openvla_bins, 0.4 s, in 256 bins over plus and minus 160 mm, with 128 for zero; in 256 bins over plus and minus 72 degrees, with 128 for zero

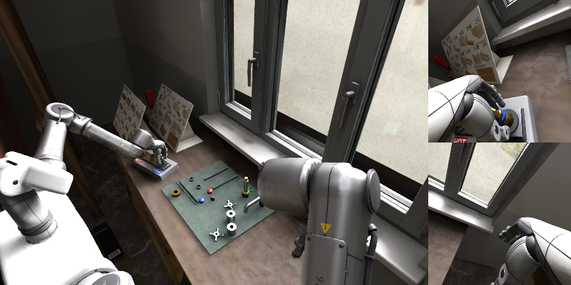R 218 197 513, 5 82 58, 96 -20 20, 104, tips 9 -10 133, 25 112 135, 7 113 135, -11 113 131. L -275 90 1341, 6 82 56, -18 57 -80, 36, tips 14 -25 134, 26 -77 135, 7 -76 135, -11 -43 71. Base. Camera 1690, -5 -82 -57

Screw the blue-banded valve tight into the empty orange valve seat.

128 128 128 128 128 128 255 128 128 128 128 128 128 128 128 128 128 128 128 128 128 128 124 60 81 88 128 128 128 128 128 128 128 128 128 128 128 128 128 128 128
